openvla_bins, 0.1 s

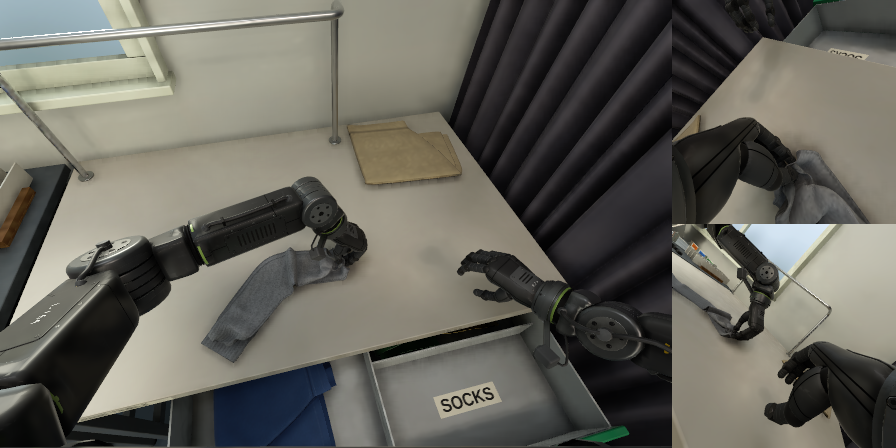R 250 106 567, -29 24 93, -55 -84 4, 34, tips 13 16 104, 17 63 106, 3 63 105, -10 63 102, -23 64 92. L 20 81 679, -20 61 76, -97 -1 -25, 1, tips 13 -29 105, 18 -43 105, 4 -42 106, -11 -38 103, -23 -40 92. Base. Head 0 53. Camera 1391, 0 -60 -80

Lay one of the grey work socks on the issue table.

128 128 128 128 128 128 108 128 128 128 128 128 128 128 128 128 128 128 128 128 128 128 132 127 127 128 128 128 0 128 128 128 128 128 128 128 128 128 128 128 128 128 128 128 128 128 128 128 128
